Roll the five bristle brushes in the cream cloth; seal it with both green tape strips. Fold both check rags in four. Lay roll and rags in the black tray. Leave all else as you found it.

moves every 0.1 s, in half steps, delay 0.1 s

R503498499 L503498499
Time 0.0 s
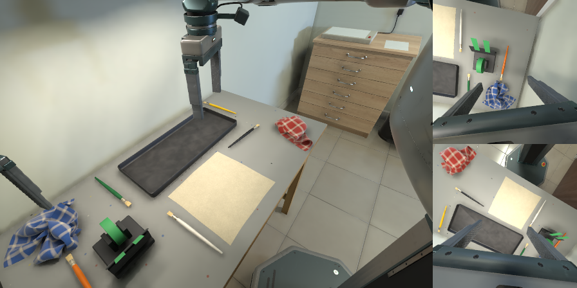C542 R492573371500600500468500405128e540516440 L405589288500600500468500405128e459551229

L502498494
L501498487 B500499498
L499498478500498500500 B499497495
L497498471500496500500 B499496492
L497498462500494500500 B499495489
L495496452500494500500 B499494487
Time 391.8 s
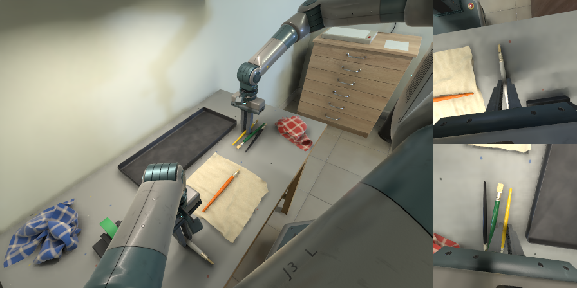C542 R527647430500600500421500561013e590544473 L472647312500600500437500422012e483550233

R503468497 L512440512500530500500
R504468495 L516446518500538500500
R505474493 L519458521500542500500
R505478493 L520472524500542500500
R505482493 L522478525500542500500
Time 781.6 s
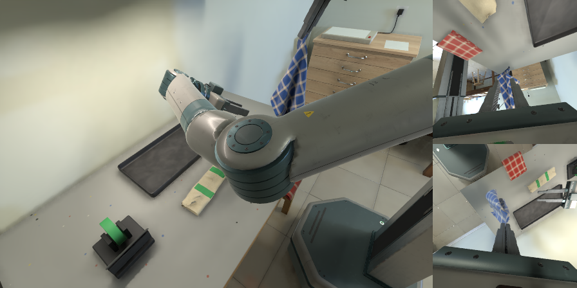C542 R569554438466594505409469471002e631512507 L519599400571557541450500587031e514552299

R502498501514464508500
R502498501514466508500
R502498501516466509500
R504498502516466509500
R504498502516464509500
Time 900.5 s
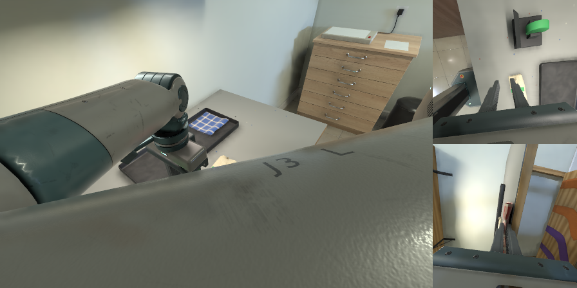C542 R559643361418513556511599493007e678621378 L478606321500600501420500560031e467516240

R476428520486502483500e491504496
R469426526489502484500
R465428526491502485500
R461430529492500488500
R457432534491502490500
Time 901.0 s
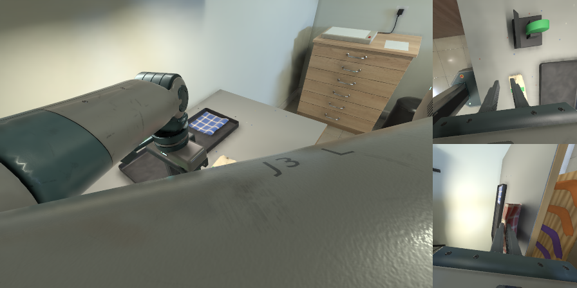C542 R553628366422528555523596484007e676622377 L478606321500600501420500560031e467516240

R454436537491502490500e433518495
R451440538491502490500e421520496
R448442541493502491500
R448446541493502491500
R444450543492502492500
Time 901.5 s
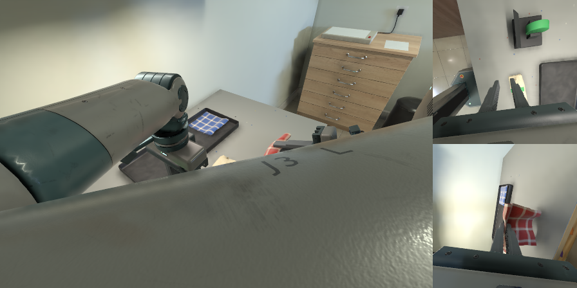C542 R542615374425538554531592478007e662626375 L477606321500600501420500560031e467516240

R442456545493502491500
R436464547493502491500e392504514
R435468546493502491500e390500518
R434474548491500492500
R434478548491500492500
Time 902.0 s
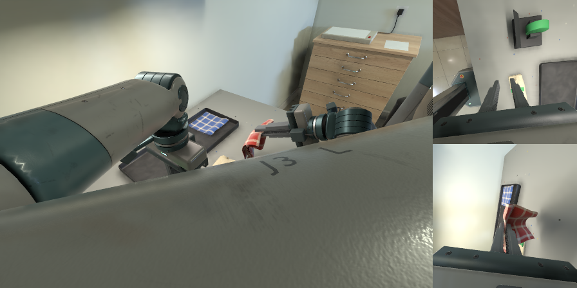C542 R528607383429546553537589473006e639628376 L477606321500600501420500560031e467516240

R433482550493500491500
R431484549493502491500
R429486548493502491500
R429490548492502492500
R429492548492500492500
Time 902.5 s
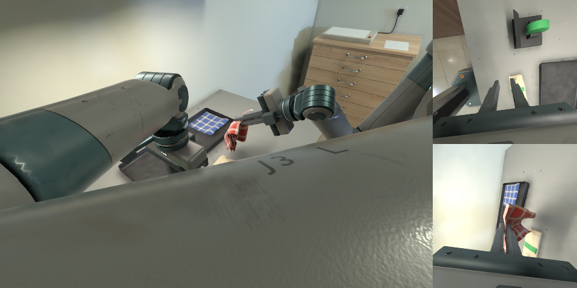C542 R512604394433554550544584467006e618625380 L478606321500600501420500560031e467516240

R431494549492500492500
R431496549494500493500
R429498548494502493500
R429498548494502493500
R428498545494500493500
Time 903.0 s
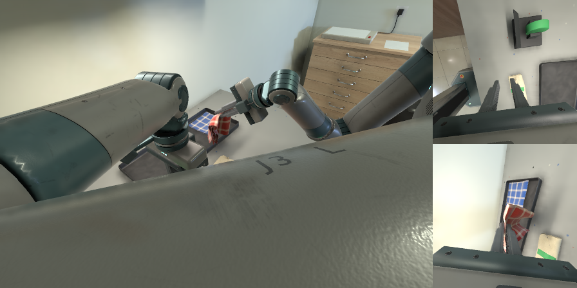C542 R495604404437561548548579463006e602619385 L478606321500600501420500560031e467516240

R429500548494500493500
R430502546494500493500
R429504548493502495500
R430504546493502495500
R428504545495502496500
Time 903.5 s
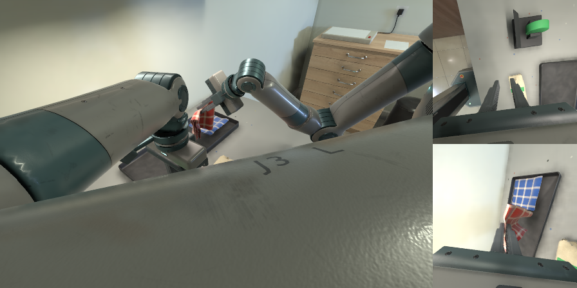C542 R479605414441567546552575459006e588611390 L478606321500600501420500560031e467516240

R428504545496500494500
R427506547496500494500
R429506548493500495500
R428506545495502496500
R430506546495502496500
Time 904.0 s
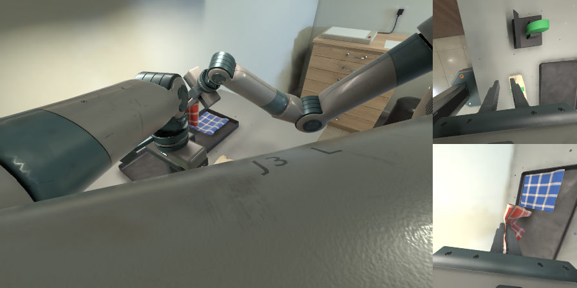C542 R462606424445571544556570456006e575601394 L477606321500600501420500560031e467516240

R428506545495502496500
R428506545495500496500
R430506546495500496500
R436506542495500496500
R450504535497500497500
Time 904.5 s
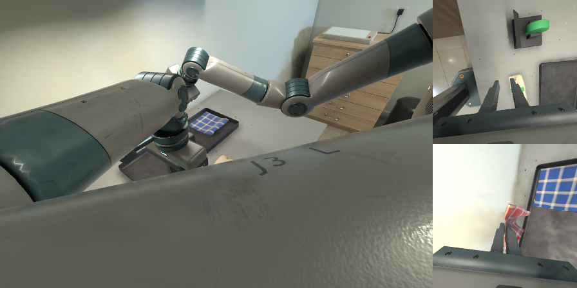C542 R446609433449575542558566453006e562587398 L477606321500600501420500560031e467516240

R466500523
R484500513500500500500
hold
hold
hold
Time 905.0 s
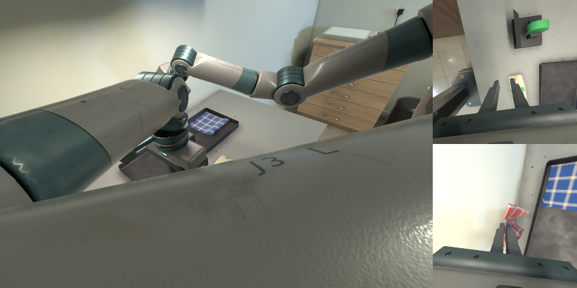C542 R439609437450576541559565452006e556578399 L478606321500600501420500560031e467516240

hold
hold
hold
R504496502
hold
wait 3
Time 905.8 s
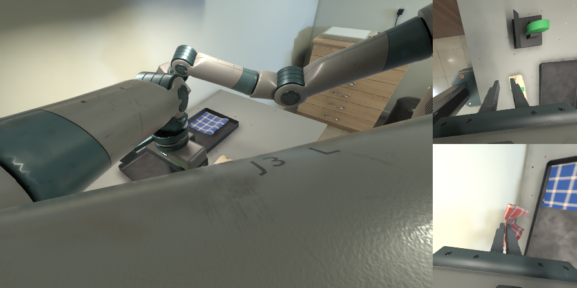C542 R439609437450576541559565452006e556578399 L478606321500600501420500560031e467516240

hold
R504496500
R504498500
R504502500
R504510500
R505518498
R506526496
R509530495
R509532493
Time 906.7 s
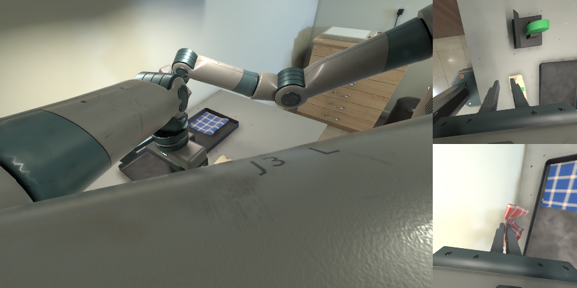C542 R440612437450576541559565452006e557579399 L478606321500600501420500560031e467516240

R512532492501500503500
R514530488503500503500
R516528487
R518524488503500503500
R521526487502500505500
